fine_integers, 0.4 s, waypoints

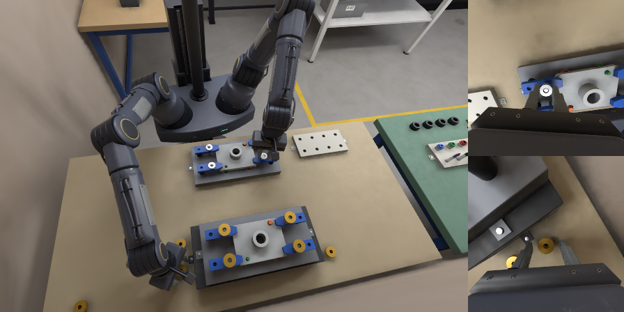R 685 -256 31, 13 16 -98, 78 -62 0, 54. L 418 134 100, 0 0 -100, -40 -92 0, 24. Base. Camera 769 -155 833, -45 21 -87, 34 94 6
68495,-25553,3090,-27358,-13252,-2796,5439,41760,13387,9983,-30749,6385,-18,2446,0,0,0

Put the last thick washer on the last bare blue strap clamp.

68502,-25569,2203,-27359,-13252,-2800,5439,41719,13420,8994,-30764,6398,-10,61,7,-11,5
